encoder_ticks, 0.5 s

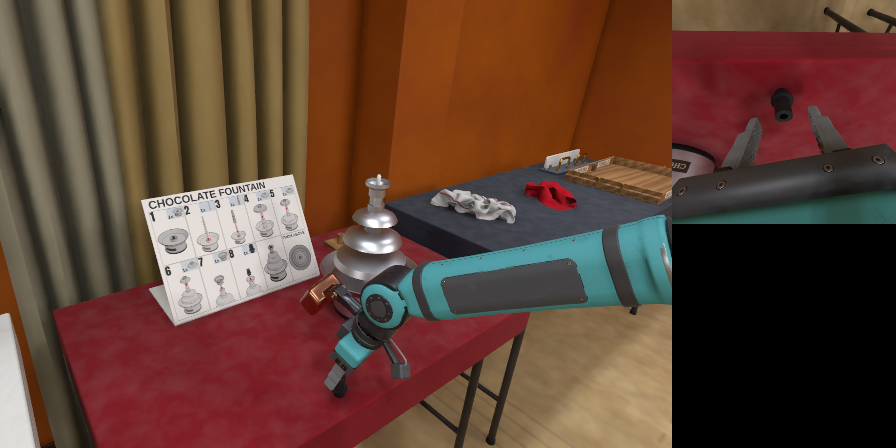R joints -27 -18 138 0 37 0, 457 199 55, 34 17 -92, -45 89 0, 58. Camera -94 521 637, 81 -43 -40, -44 -89 5
1745,1844,3621,2047,2469,2050,58

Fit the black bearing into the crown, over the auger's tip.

1744,1854,3627,2046,2452,2051,58
